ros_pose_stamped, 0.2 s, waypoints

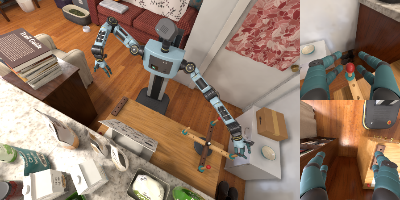R 322 -426 932, 0 0 -100, 0 100 0, 112, tips 19 -66 131, 19 66 131, -19 66 131, -19 -66 131. L 537 789 906, 40 72 -56, 88 -48 0, 38, tips 19 27 131, 19 -27 131, -19 -25 130, -19 24 130. Base. Camera 984 130 1831, -53 -9 -84, -35 93 12
right_pose: {position: {x: 0.3223, y: -0.4258, z: 0.9315}, orientation: {x: 0.000, y: -1.000, z: 0.000, w: 0.001}}
right_gripper: {position: 0.1117}
right_thumb: {thumb_x: 0.0186, thumb_y: -0.0659, thumb_z: 0.1312}
right_index: {index_x: 0.0186, index_y: 0.0657, index_z: 0.1312}
right_middle: {middle_x: -0.0186, middle_y: 0.0657, middle_z: 0.1312}
right_ring: {ring_x: -0.0186, ring_y: -0.0657, ring_z: 0.1312}
left_pose: {position: {x: 0.5369, y: 0.7885, z: 0.9058}, orientation: {x: -0.760, y: -0.450, z: -0.404, w: 0.238}}
left_gripper: {position: 0.0376}
left_thumb: {thumb_x: 0.0187, thumb_y: 0.0271, thumb_z: 0.1308}
left_index: {index_x: 0.0186, index_y: -0.0267, index_z: 0.1312}
left_middle: {middle_x: -0.0186, middle_y: -0.0248, middle_z: 0.1303}
left_ring: {ring_x: -0.0186, ring_y: 0.0244, ring_z: 0.1300}
base: {forward: 0.0000, left: 0.0000, turn_left: 0.000}

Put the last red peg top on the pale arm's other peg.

right_pose: {position: {x: 0.3223, y: -0.4260, z: 0.9314}, orientation: {x: 0.000, y: -1.000, z: 0.000, w: 0.001}}
left_gripper: {position: 0.0380}
left_thumb: {thumb_x: 0.0187, thumb_y: 0.0272, thumb_z: 0.1308}
left_index: {index_x: 0.0186, index_y: -0.0267, index_z: 0.1311}
left_middle: {middle_x: -0.0186, middle_y: -0.0262, middle_z: 0.1306}
left_ring: {ring_x: -0.0186, ring_y: 0.0268, ring_z: 0.1306}
